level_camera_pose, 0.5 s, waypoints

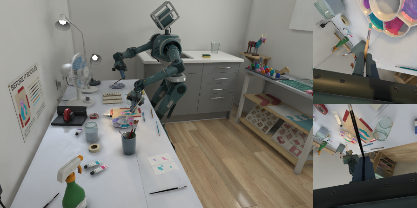R -245 479 1543, 32 63 -71, 48 53 69, 3. L -131 573 1144, -14 50 -86, 79 57 21, 7. Base. Camera 685, 1 42 91, 100 -3 0
R439620636532563429548553569003 L467643536486550414579557521007 B500500500

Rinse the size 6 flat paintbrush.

R433616666532563429548553569000 L468632566489574433587540529000
